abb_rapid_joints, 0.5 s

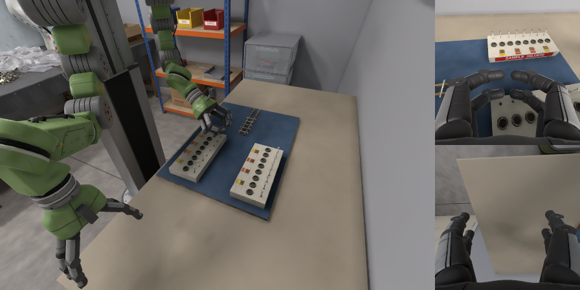R joints 47 -7 53 73 66 -145 -76, 403 -501 91, 18 0 -98, 0 100 0, 126, tips 18 -74 147, 18 74 147, -18 74 147, -18 -74 147. L joints -46 -42 55 88 128 69 -66, 467 -37 84, 80 -15 -58, -17 -98 2, 8, tips 18 12 130, 18 -12 130, -18 -12 131, -18 12 130. Torso joints 695. Base. Camera 708 -557 516, -35 67 -66, 90 44 -3
T_ROB_R: MoveAbsJ [47.4,-6.9,52.9,72.8,66.0,-145.4,-75.8], vmax, fine, tool0;
T_ROB_R: g_MoveTo 126.1;
T_ROB_R: Set_thumb [18.4,-73.9,146.7];
T_ROB_R: Set_index [18.4,73.7,146.7];
T_ROB_R: Set_middle [-18.4,73.7,146.7];
T_ROB_R: Set_ring [-18.4,-73.7,146.7];
T_ROB_L: MoveAbsJ [-46.4,-41.5,55.4,88.4,127.6,68.7,-65.6], vmax, fine, tool0;
T_ROB_L: g_MoveTo 8.5;
T_ROB_L: Set_thumb [18.4,12.1,130.4];
T_ROB_L: Set_index [18.4,-12.4,130.3];
T_ROB_L: Set_middle [-18.4,-12.0,130.6];
T_ROB_L: Set_ring [-18.4,11.7,130.4];
Set_torso [695.5];
Set_base [0.0,0.0,0.0];

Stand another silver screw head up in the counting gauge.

T_ROB_R: MoveAbsJ [47.3,-6.9,52.9,72.8,65.9,-145.4,-75.8], vmax, fine, tool0;
T_ROB_L: MoveAbsJ [-14.3,-33.0,72.5,68.9,145.7,106.2,-113.7], vmax, fine, tool0;
T_ROB_L: g_MoveTo 8.2;
T_ROB_L: Set_thumb [18.4,11.4,130.2];
T_ROB_L: Set_index [18.4,-11.9,130.2];
T_ROB_L: Set_middle [-18.4,-11.6,130.6];
T_ROB_L: Set_ring [-18.4,11.4,130.6];
Set_base [-0.1,0.1,0.0];
